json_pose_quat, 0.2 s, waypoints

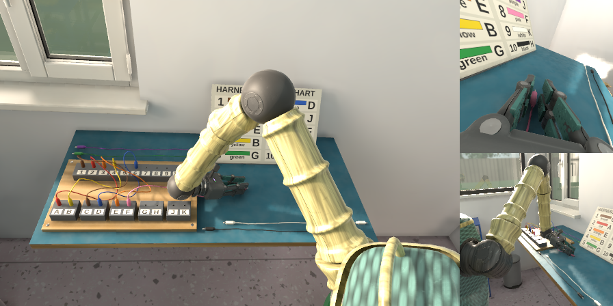R 557 -456 32, -49 -81 -32, -85 52 0, 18. Base. Camera 204 245 931, 37 -62 -69, -81 -58 10
{"arm": {"position": [0.557, -0.456, 0.032], "rotation": [0.507, 0.396, -0.710, 0.285], "gripper": 0.018}, "base": [0.000, 0.000, 0.000]}

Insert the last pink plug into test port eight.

{"arm": {"position": [0.557, -0.456, 0.031], "rotation": [0.506, 0.400, -0.709, 0.287], "gripper": 0.000}}
